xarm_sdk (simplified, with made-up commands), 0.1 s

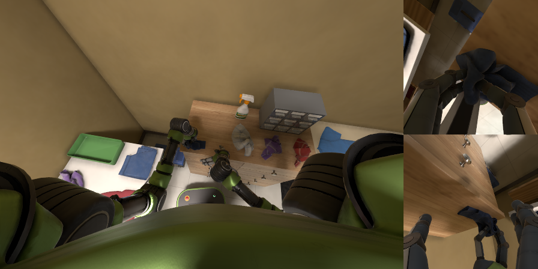R 354 -88 238, 44 29 -85, -60 80 -3, 126, tips 0 -75 145, 12 74 146, -12 74 147. L 451 58 211, -6 22 -97, 27 -94 -22, 7, tips 0 13 144, 12 -13 147, -12 -11 147. Base. Camera 95 -6 1015, 45 -4 -89, -8 -100 0
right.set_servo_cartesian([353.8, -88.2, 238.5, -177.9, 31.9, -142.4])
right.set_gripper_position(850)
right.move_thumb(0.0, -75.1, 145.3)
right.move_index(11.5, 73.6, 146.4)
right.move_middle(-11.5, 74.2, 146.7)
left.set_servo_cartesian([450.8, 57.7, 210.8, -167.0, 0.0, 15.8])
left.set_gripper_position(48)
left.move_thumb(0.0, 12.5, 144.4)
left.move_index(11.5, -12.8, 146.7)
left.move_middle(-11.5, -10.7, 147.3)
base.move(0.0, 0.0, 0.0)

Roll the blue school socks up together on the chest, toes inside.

right.set_servo_cartesian([353.7, -88.1, 238.3, -177.9, 31.9, -142.4])
right.move_thumb(0.0, -75.3, 145.6)
right.move_index(11.5, 73.5, 146.8)
right.move_middle(-11.5, 73.4, 146.9)
left.set_servo_cartesian([453.1, 49.7, 230.7, -166.7, 0.0, 15.9])
left.set_gripper_position(1)
left.move_thumb(0.0, -7.1, 134.4)
left.move_index(11.5, 4.8, 139.1)
left.move_middle(-11.5, 8.4, 138.5)
